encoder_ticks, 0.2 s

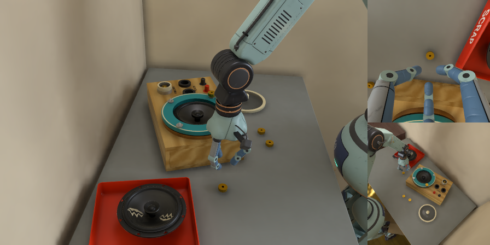R joints -30 31 108 -4 37 25, 410 239 97, 0 -1 -100, 99 15 0, 33, tips 0 -24 146, 21 12 147, -22 13 146. Torso joints 318. Base. Camera 318 918 688, 23 -78 -58, -96 -28 1
1706,2401,3280,2002,2474,2331,33,0,-24,146,21,12,147,-22,13,146,318,0,0,2048

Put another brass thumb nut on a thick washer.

1695,2453,3282,2002,2418,2076,33,0,-24,146,22,12,146,-22,13,146,318,0,0,2048
